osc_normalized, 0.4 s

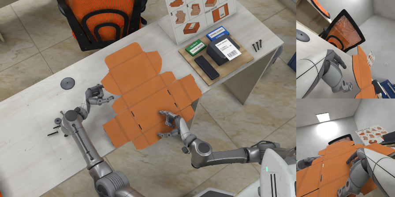R 572 46 12, 68 61 -41, 73 -56 39, 58, tips 10 0 133, 16 101 136, 7 47 80, -11 44 71. L 807 185 80, -19 -98 -10, -98 18 11, 31, tips 13 -18 134, 16 -83 135, 7 -47 81, -11 -44 72. Base. Camera 120 372 1302, 41 -24 -88, -52 -86 -1

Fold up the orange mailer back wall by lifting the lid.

[0.006, -0.002, -0.006, 0.012, 0.045, 0.017, -0.10, 0.001, 0.007, 0.008, 0.000, 0.000, 0.000, 0.000, 0.000, 0.000, 0.000, 0.000, 0.000, 0.004, -0.269, 0.024, 0.005, -0.017, -0.004, 0.39, 0.000, 0.000, 0.000, 0.000, 0.000, 0.000, 0.000, 0.000, 0.000, 0.000, 0.000, 0.000, 0.000, 0.000, 0.000]
